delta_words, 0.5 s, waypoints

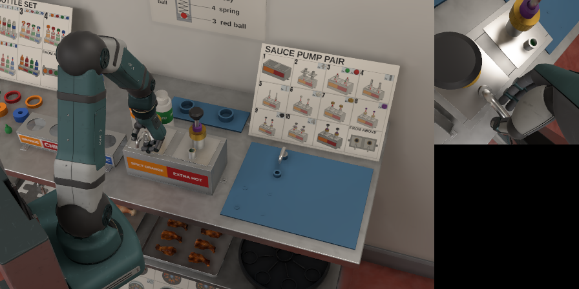R -258 1190 1192, -58 80 16, 77 60 -23, 22, tips 15 28 124, 21 66 125, 4 65 125. Base. Camera 1350, -2 71 70, 100 3 0

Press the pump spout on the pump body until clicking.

R right 5 near 2 tipaway 0 close 1t500500500i500500500m500500500 B500500500
